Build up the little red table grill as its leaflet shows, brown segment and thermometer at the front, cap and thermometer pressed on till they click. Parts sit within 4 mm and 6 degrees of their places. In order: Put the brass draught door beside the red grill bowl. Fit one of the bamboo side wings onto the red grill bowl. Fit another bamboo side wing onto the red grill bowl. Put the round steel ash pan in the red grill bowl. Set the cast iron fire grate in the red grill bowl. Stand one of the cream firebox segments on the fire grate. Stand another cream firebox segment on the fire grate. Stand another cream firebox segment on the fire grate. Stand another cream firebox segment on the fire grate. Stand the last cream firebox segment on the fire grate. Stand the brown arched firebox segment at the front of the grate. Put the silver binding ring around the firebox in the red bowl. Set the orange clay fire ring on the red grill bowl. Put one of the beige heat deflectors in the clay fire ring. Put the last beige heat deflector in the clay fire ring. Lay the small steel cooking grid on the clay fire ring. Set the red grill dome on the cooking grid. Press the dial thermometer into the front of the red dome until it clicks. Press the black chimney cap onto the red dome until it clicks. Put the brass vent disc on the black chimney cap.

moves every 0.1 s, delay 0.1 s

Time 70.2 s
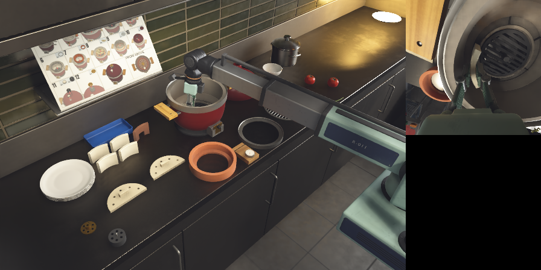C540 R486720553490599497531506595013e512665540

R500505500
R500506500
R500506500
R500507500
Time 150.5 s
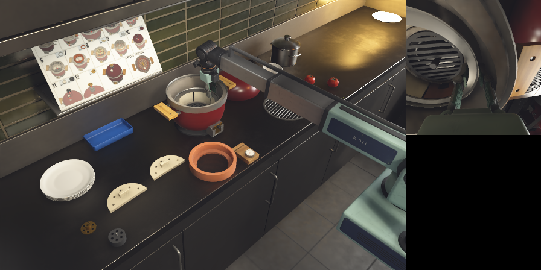C540 R509726589510599509574486566021e521670567

R500507500
R499499500499500501500
hold
hold
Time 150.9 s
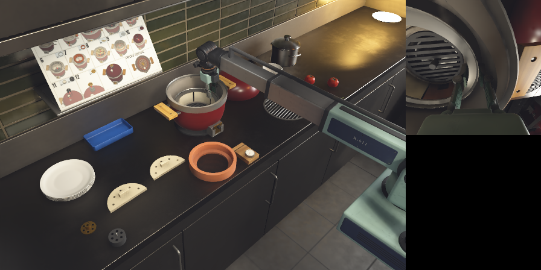C540 R509726589510599509574487566021e522671567

R500499500
hold
hold
R500499500498500502500
R499500500498500502510
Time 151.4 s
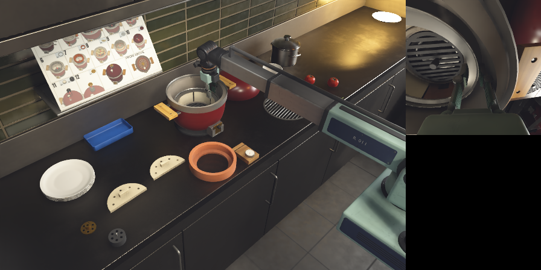C540 R509726589510599508574488566021e522670567

R499500500498500502505
R500500500
hold
hold
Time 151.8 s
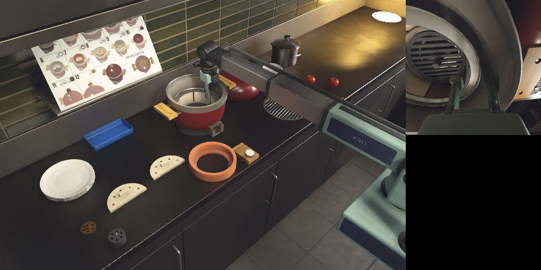C540 R509726589507600506574490567025e522670568

hold
R501499501
R501494501
R501486501
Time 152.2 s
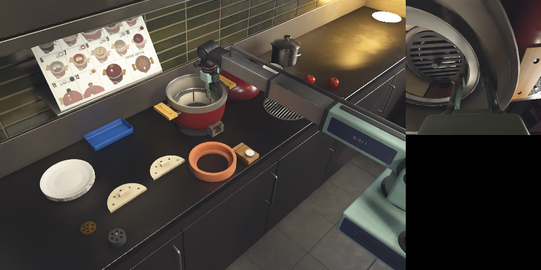C540 R509726589507600506574490567025e523670568

R501473500
R500463500
R500458499
R500458496
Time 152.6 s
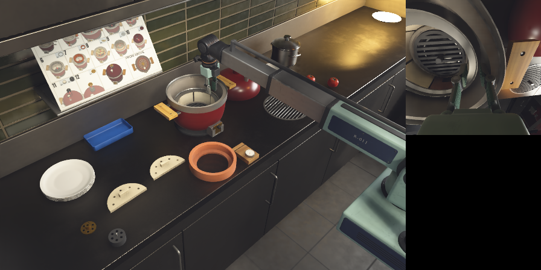C540 R509716589507600506574491566026e523661568

R503462485
R507467472499498501500
R512472456498497502500
R516477444498496502500
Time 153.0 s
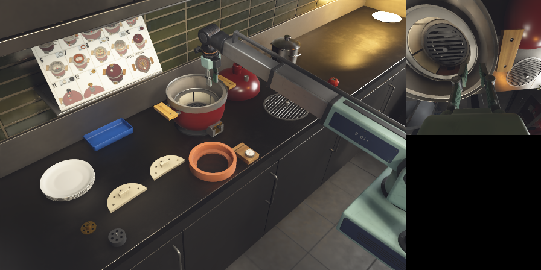C540 R511704582506600505573492568026e525651561

R518482437498496502500
R519488433498496502506
R518496432497495502500
R517504431497495502500
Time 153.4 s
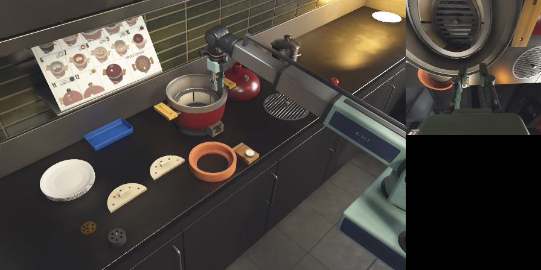C540 R517699561504600503570495571028e533647542

R515516434497495502500
R512526436498495502500
R510536441498496502500
R508543444498496502500
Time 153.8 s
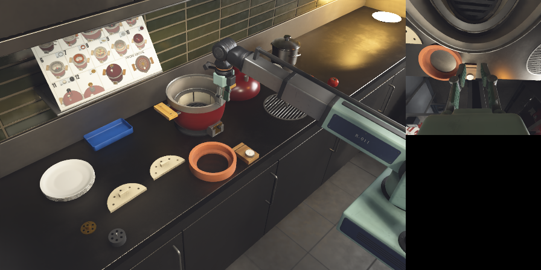C540 R521705542501600501566498575032e539651528

R506549450497496502500
R504554455497496502500
R502555463498497502500
R501554471499498502500
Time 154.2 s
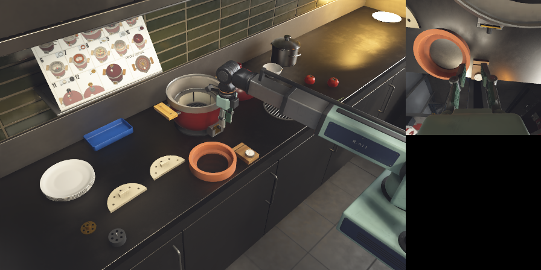C540 R523721526499600499563501578032e543664514

R501545481
R501535490499499501500
R500522495
R499512498
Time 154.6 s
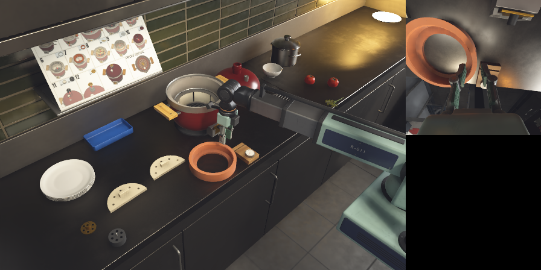C540 R523736520498600498562503579032e545679507

hold
R500502500
hold
hold
R500504500
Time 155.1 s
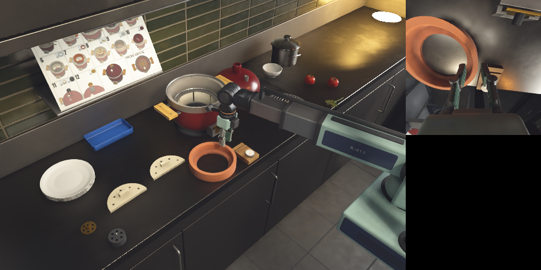C540 R523737519498600498562503579032e545680507

R501508500501500500500
R502514501502500499500
R502519502502500498500
R502523502502500498500
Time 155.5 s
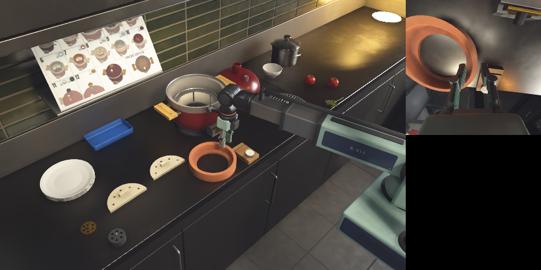C540 R523739519498600498562502579032e545682507

R501525501
R501522500
R500516500
hold
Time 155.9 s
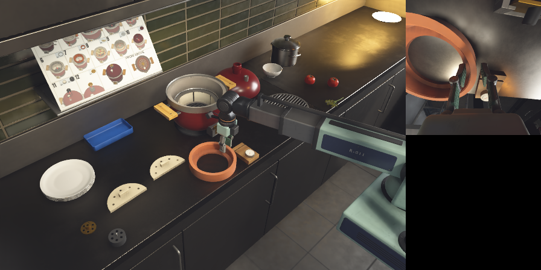C540 R524748520500600500562500579032e545689506

R500504500
hold
R500501500500500500468
hold
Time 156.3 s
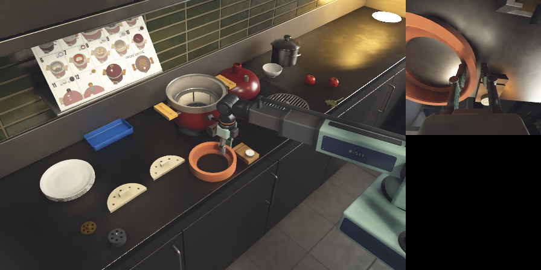C540 R524749520500600500562500579032e545690506

R500500500
hold
hold
R500498500
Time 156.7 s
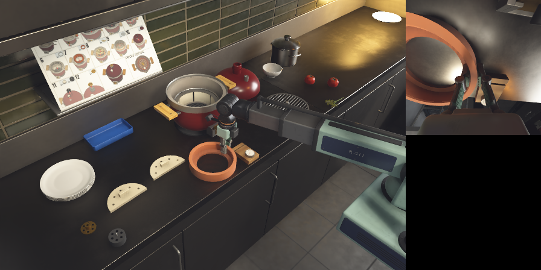C540 R524749520500600500562500579014e545690506

R500496500501500499500
R500493500
R500489499502500498500
R500486499502500498500
R500484499
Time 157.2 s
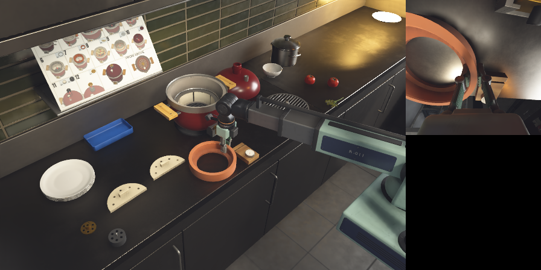C540 R524747520502600503562496579014e543688505

R500485500
R499488499
R500491499498500502500
R500495499
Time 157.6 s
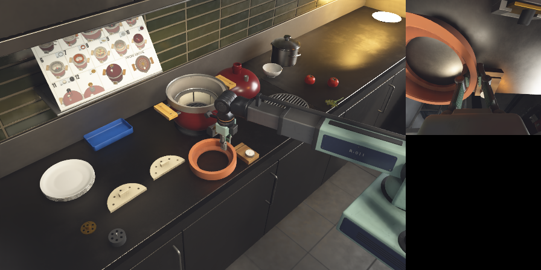C540 R523744520504600504562494579014e543686504

R500496500
R500497500498500502500
hold
hold
R500493499498500502500
